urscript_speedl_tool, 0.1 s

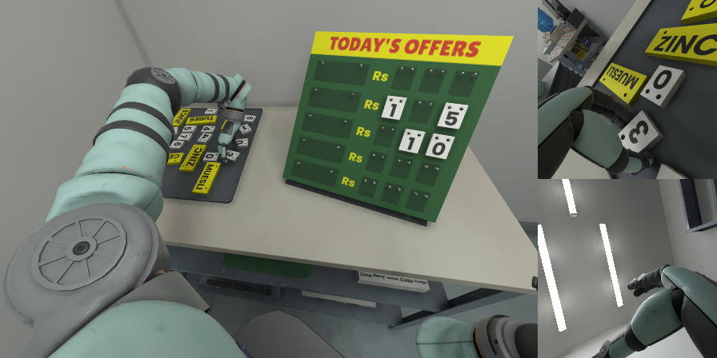R 222 167 12, -25 -89 39, 73 -44 -52, 81, tips 13 -10 103, 18 89 104, 3 90 105. L -175 466 523, 0 100 0, 41 0 91, 43, tips 13 -11 105, 18 -67 105, 4 -67 105. Base. Head 39 42. Camera 483, -8 75 65, 99 10 0

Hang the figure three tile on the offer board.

speedl(in_tool([0.000, 0.000, 0.000, 0.00, 0.00, 0.00]), a=5) # right
rq_move(0) # right
set_thumb([0.000, 0.000, 0.000]) # right
set_index([0.000, 0.000, 0.000]) # right
set_middle([0.000, 0.000, 0.000]) # right
speedl(in_tool([0.004, 0.006, 0.006, 0.00, 0.00, 0.00]), a=5) # left
rq_move(144) # left
set_thumb([0.001, -0.016, 0.000]) # left
set_index([0.000, 0.018, 0.000]) # left
set_middle([0.000, 0.019, 0.000]) # left
set_base([0.000, 0.000, 0.00])
set_head([0.00, 0.00])
